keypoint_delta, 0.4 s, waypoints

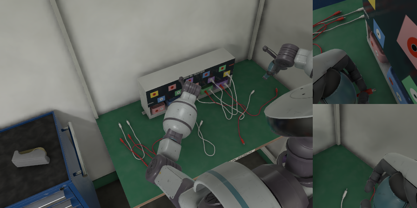R 520 977 1077, -33 94 8, 68 18 71, 6, tips 24 39 134, 26 78 135, 9 54 93. L 42 1147 1005, 23 87 43, 83 -41 38, 0, tips 25 -45 133, 27 -69 136, 9 -56 78. Base. Camera 1190, -6 73 68, 100 8 0

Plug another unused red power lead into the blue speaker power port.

R500500500497499497503501503t500499500i500500500m500500500 L493501519491496514485500508t501493497i501508496m500500500
